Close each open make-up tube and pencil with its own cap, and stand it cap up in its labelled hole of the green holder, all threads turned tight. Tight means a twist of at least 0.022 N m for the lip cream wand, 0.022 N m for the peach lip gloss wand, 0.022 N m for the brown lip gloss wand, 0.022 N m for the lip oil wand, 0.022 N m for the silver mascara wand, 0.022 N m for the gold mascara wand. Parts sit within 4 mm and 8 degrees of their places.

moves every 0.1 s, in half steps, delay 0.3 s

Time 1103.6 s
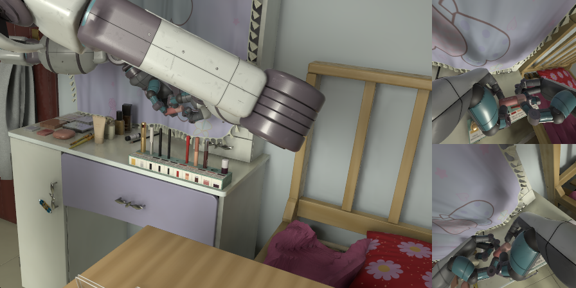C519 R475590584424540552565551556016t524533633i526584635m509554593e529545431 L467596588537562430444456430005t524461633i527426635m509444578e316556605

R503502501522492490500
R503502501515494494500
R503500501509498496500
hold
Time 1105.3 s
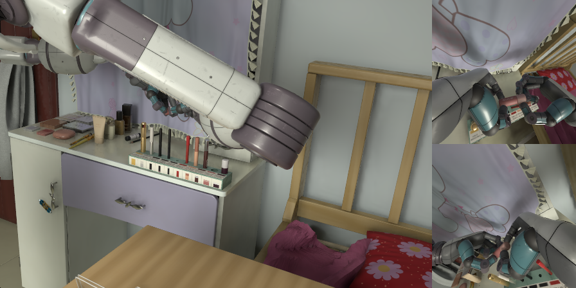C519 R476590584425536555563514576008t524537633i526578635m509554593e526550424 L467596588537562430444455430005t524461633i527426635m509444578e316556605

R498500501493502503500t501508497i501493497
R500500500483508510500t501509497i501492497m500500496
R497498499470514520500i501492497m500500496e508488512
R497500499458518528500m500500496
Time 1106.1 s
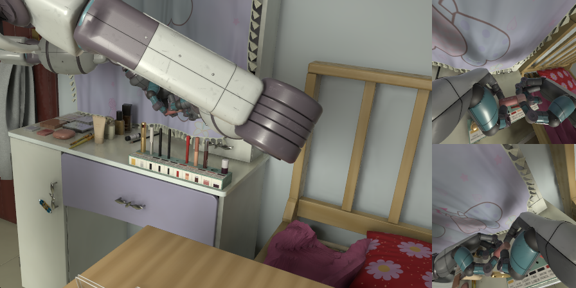C519 R475590584425537555566541563005t524539633i527575635m509554585e527548426 L467596588537562430444455430005t524461633i527426635m509444578e316556605

R498496501427530543500
R496496502437524537500m500501498
R498496501450520531500
R498498501459516525500m500502498
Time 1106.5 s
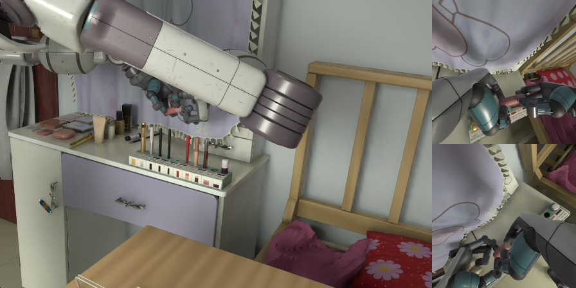C519 R475590584425539553557579522005t524539633i527575635m509554582e529546437 L467596588537562430444455430005t524461633i527426635m509444578e316556605

R499500503466512522500e500494544
R499498503469510518500
R499498503471512517500
R498500501471512517500
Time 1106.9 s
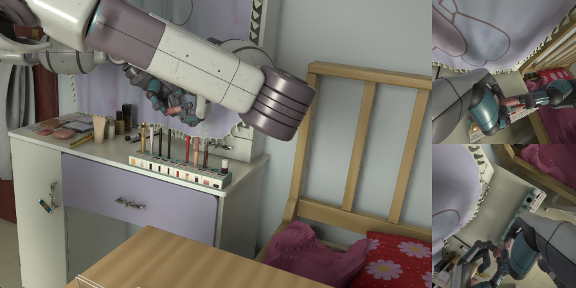C519 R475590583424541550538591483005t524539633i527575635m509555580e529546448 L467596588537562430444455431005t524460633i527426635m509444578e316556605

R498500501473512518500
R501500502473510518500
R501500502473510518500
R499500503472510517500
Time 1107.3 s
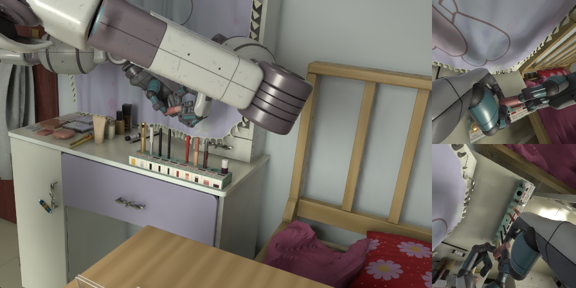C519 R474589583423541548522589459006t522539633i527575635m509556578e529545455 L467596588537561430444455431005t525460632i527425635m509444578e316556605

R498500501480508513500 Lt500489497i503514492
R498500501490504507500
L500500500502498499500
hold
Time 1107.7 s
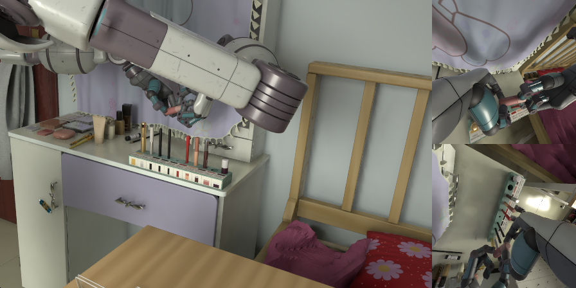C519 R474589584421541546508581442005t521539633i527575634m509556578e528546460 L467596588537561430444455431004t525459631i526425636m509444578e316556605

R500500500t506508497
Rt505506498i501495498
Rt501502499i500498499
Rt499500500i500501500
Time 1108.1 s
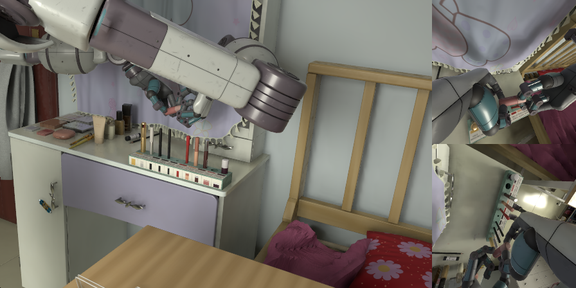C519 R474589583421541546507580441005t521539633i527574634m509556578e528546462 L467596588537562431444455430004t525459631i527425636m509444578e316556605

Rt500499500
Ri500501500
Rt501499500i500501500
Rt501497500i500503500
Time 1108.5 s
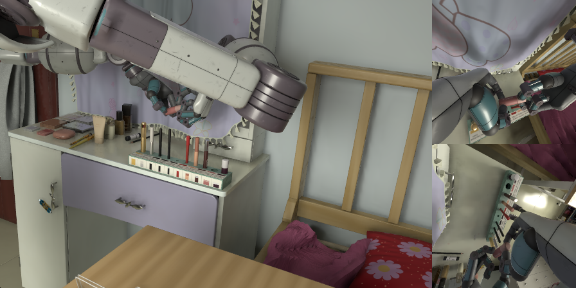C519 R474589584421541546507580441007t520538633i527575634m509556578e528546462 L467596588537562431444455430005t524460632i527425636m509444578e316556605

Rt502492500i499508500m500499504
Rt503492501i498510500m500498508
Rt503496500i499506500m500499510
Rt502500500m500499509
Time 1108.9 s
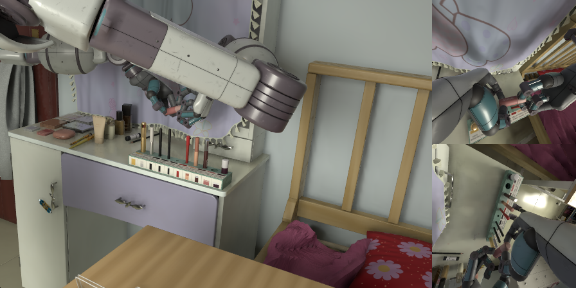C519 R474589584421541546506580441010t521536633i527578635m509556578e528546462 L467596588538562431444456430005t523461633i527426635m509444578e316556605

Rm500500506
Rm500500504
hold
Ri500500501
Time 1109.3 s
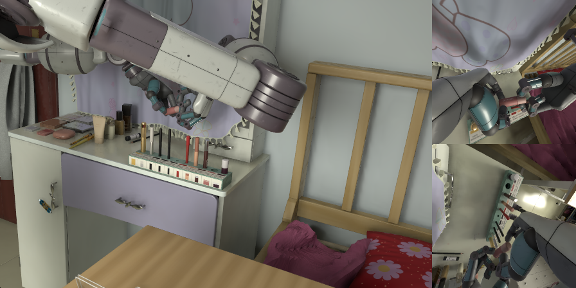C519 R474589584421541546506580440019t524530633i525585635m509554590e528546462 L467596588538562431444456430005t523461633i527426635m509444578e316556605

Lt503487495
R499500498499502498500t500503500i500497500
R501498497497504499500t500505500i500495500
R502496495499506498500i500495500
R502496495500506496500i500495500
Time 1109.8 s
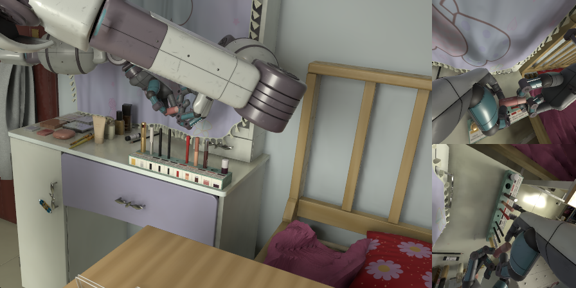C519 R474589584421541546506580440018t524531633i525585635m509554592e528546462 L467596588538562431444456430005t523461633i527426635m509444578e316556605

R502498495i500495500
Rt500501500i500495500
Rt500502500i500495500
Rt500503500i500495500
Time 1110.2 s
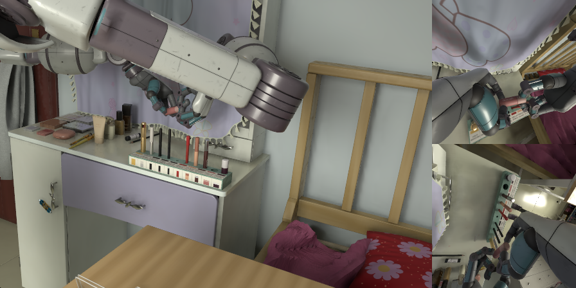C519 R475589583424543549506580440010t524536633i526579635m509554592e528546460 L467596588538562431444456430005t524461633i527426635m509444578e316556605

Rt500499500i500499499
Rt501502499i501497498m500500499
Rt501506497i501494496m500500496
Rt501509496i501492496
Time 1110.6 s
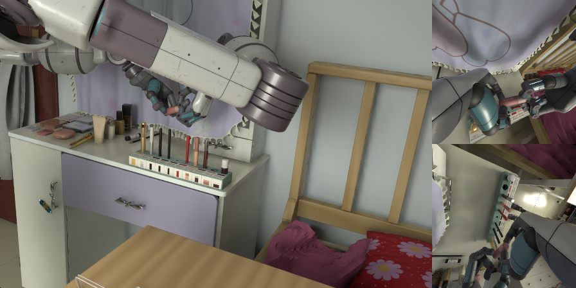C519 R475589583424543549506580440007t524537633i526575636m509554592e528545460 L467596588538562431444456430005t524461633i527426635m509444578e316556605

Rm500500496
Rt501509498i502491497m500500496
Rm500500496
Rm500500496 Lt502490496i502510495
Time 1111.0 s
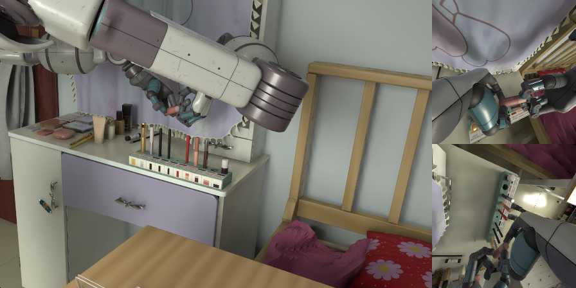C519 R475589583424543549506580440006t524538632i527574635m509554589e528545460 L467596588538562431444456430005t524461633i527426635m509444578e316556605

Rt501508497m500500496 L499500498500502500500t501497499i501504499
Lt500501500i499500500
Rm500500496 Li500499500
Li500499500
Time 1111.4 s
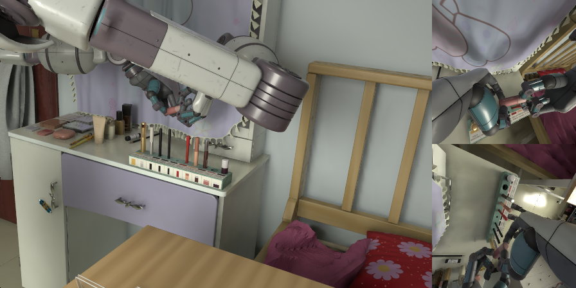C519 R475589583424543549506580440005t524538633i527574635m509554585e528545460 L467596588538562431444456430005t524461633i527426635m509444578e316556605

Lt500500499i500499500
Rm500502498 Lt500503500i499497500
Lt500507501i498492500m500501504
L501500502t500508500i498489500m500501507
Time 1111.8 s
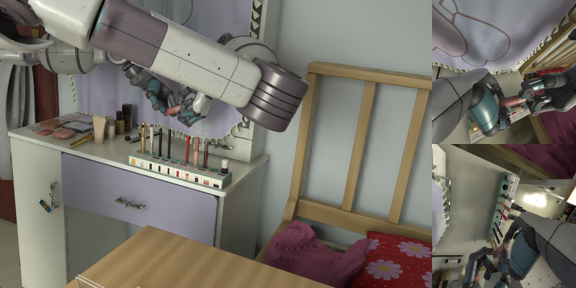C519 R475589583424543549506580440005t524538633i528574635m509554580e528545460 L467596588537562431443456430008t524463634i527424635m509444578e316556605

L498496505t500504500i499493500m500500507
R499498498 L494490511500498500500t500500499i500498500m500500508
R500492491504496494500 L487484521m500500507
R502486479511492484500 L483482530503500501500m500501506
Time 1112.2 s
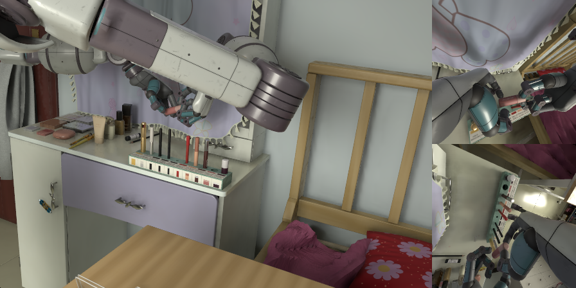C519 R475589583424543549506580440006t524538633i528574635m509556578e528545460 L467596588537562431443456430019t524470634i525415635m509445583e316556605

R505474463519484470500 L474496540512502501500
R509464446525476458500 L466518548522506505500m500500502
R514458437529468448500 L455544557535510509500e473480508
R514460437530462445500e518448433 L451558563544512511500e475478507
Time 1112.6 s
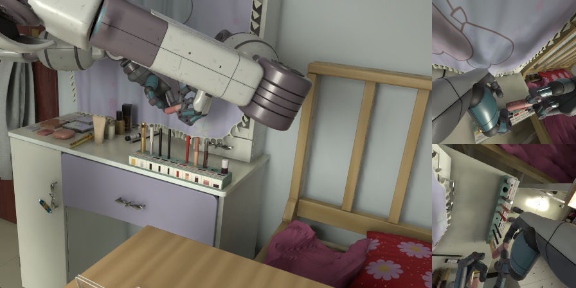C519 R475587580425546548514582444006t524538633i528574635m509556578e529544458 L465593592537563432444457430018t524469633i526415635m509446592e314554606

R516468443530458445500e515452434 L452570559550514515500
R519474450530456445500 L458570549553516516500
R521486454527452447500 L473572532552518519500
R523490459526450449500 L484570518553520520500
